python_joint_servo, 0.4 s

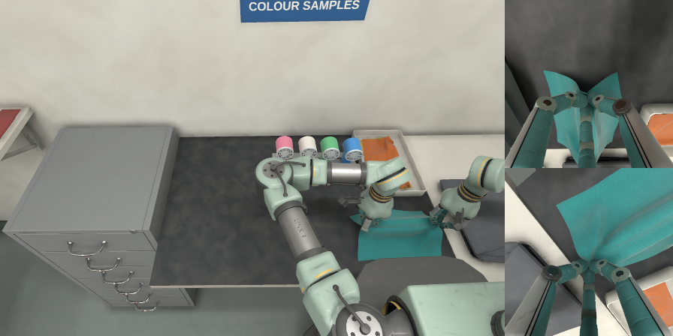R joints 83 45 -77 131 132 -120 99, 375 -176 73, 1 4 -100, 89 46 2, 2, tips 0 -10 147, 7 4 149, -7 4 148. L joints 89 23 -86 121 -126 112 89, 384 43 73, 0 -3 -100, 89 46 -1, 1, tips 0 6 147, 7 -6 140, -4 -9 148. Torso joints 249. Base. Camera -50 390 892, 63 -1 -78, -4 -100 -2
right.servo_j([1.442, 0.786, -1.342, 2.288, 2.299, -2.098, 1.725])
right.gripper.move(0.002)
right.move_thumb(0.000, -0.010, 0.147)
right.move_index(0.007, 0.004, 0.149)
right.move_middle(-0.007, 0.004, 0.148)
left.servo_j([1.556, 0.399, -1.494, 2.110, -2.198, 1.959, 1.552])
left.gripper.move(0.001)
left.move_thumb(0.000, 0.006, 0.147)
left.move_index(0.007, -0.006, 0.140)
left.move_middle(-0.004, -0.009, 0.148)
torso.move(0.249)
base.move(0.000, 0.000, 0.000)

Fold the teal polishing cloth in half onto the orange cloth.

right.servo_j([1.677, 0.758, -1.361, 2.227, 2.531, -2.131, 1.732])
right.gripper.move(0.018)
right.move_thumb(0.000, 0.009, 0.136)
right.move_index(-0.019, -0.011, 0.129)
right.move_middle(0.018, -0.010, 0.129)
left.servo_j([1.698, 0.378, -1.405, 2.060, -2.066, 2.054, 1.511])
left.gripper.move(0.010)
left.move_thumb(0.000, -0.013, 0.135)
left.move_index(0.004, -0.002, 0.137)
left.move_middle(0.020, 0.011, 0.129)
